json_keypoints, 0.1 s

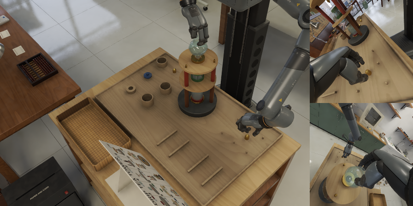R 424 197 405, 2 2 -100, 25 97 2, 35, tips 16 20 123, 26 72 125, 6 71 125, -13 42 57. L 392 499 68, 0 0 -100, -26 97 0, 33, tips 17 -22 124, 26 -72 125, 6 -71 125, -13 -40 67. Base. Camera 1092 943 1173, -33 -57 -75, -81 58 -9
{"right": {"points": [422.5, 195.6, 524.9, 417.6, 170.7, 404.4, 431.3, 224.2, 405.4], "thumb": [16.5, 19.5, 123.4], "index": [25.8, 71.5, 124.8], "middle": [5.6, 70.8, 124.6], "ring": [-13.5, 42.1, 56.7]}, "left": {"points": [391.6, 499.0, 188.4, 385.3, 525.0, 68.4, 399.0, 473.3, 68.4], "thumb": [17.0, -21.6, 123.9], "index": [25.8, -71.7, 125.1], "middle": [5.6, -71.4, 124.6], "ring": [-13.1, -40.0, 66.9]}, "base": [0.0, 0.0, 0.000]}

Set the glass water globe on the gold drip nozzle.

{"right": {"points": [422.6, 195.8, 516.7, 419.7, 178.2, 396.3, 429.6, 217.2, 397.1], "thumb": [17.9, 35.9, 120.3], "index": [24.8, 62.5, 122.9], "middle": [5.6, 63.6, 122.4], "ring": [-13.3, 41.7, 56.9]}, "left": {"points": [391.5, 498.8, 188.6, 385.3, 524.8, 68.6, 398.9, 473.4, 68.6], "thumb": [17.1, -21.6, 123.9], "index": [25.9, -71.2, 124.5], "middle": [5.6, -71.2, 124.2], "ring": [-13.1, -40.0, 66.2]}, "base": [0.1, 0.0, 0.000]}
